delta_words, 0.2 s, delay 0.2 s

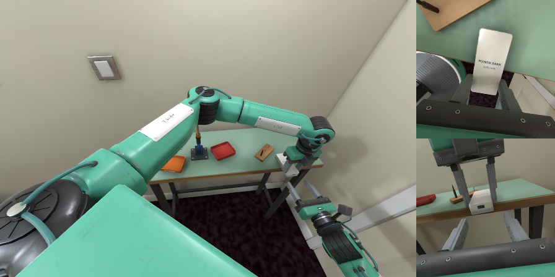R 358 546 297, -16 5 99, 99 1 16, 66. L 343 518 352, -1 100 -1, 99 1 16, 47. Head 30 44. Camera 544, 0 70 72, 100 0 0

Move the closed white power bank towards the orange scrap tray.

R left 3 down 2 away 4 tipaway 1 L near 1 tipaway 0 close 9
